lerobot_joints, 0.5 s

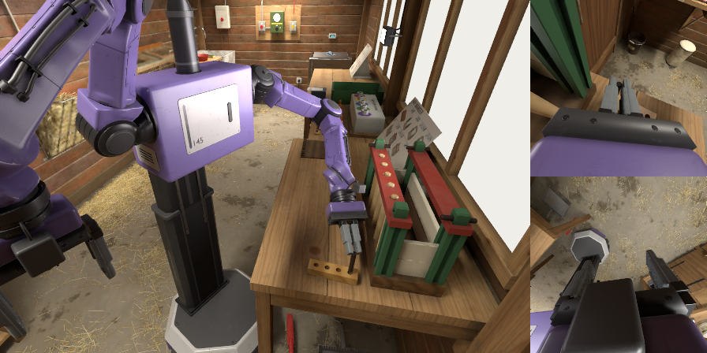R joints 158 -13 -49 115 48 -73 -38, 366 -459 328, 0 0 -100, 0 -100 0, 94. L joints 50 51 103 109 29 26 22, 551 62 103, 59 -63 -50, -73 -69 0, 10. Torso joints 833. Base. Camera 710 -461 638, -55 64 -53, 76 65 -2
{"right_j1.pos": 158.5, "right_j2.pos": -13.0, "right_j3.pos": -48.6, "right_j4.pos": 115.1, "right_j5.pos": 48.3, "right_j6.pos": -73.4, "right_j7.pos": -38.2, "right_grip.pos": 100, "left_j1.pos": 49.8, "left_j2.pos": 51.2, "left_j3.pos": 102.6, "left_j4.pos": 108.8, "left_j5.pos": 28.5, "left_j6.pos": 25.9, "left_j7.pos": 22.4, "left_grip.pos": 11, "t1.pos": 832.9, "forward.pos": 0.0, "left.pos": 0.0, "turn_left.pos": 0.0}

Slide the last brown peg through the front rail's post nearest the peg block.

{"right_j1.pos": 158.4, "right_j2.pos": -12.9, "right_j3.pos": -48.5, "right_j4.pos": 115.2, "right_j5.pos": 48.3, "right_j6.pos": -73.3, "right_j7.pos": -38.3, "right_grip.pos": 100, "left_j1.pos": 50.5, "left_j2.pos": 52.0, "left_j3.pos": 104.1, "left_j4.pos": 110.6, "left_j5.pos": 30.9, "left_j6.pos": 28.1, "left_j7.pos": 20.0, "left_grip.pos": 0, "t1.pos": 833.5, "forward.pos": 0.0, "left.pos": 0.0, "turn_left.pos": 0.0}
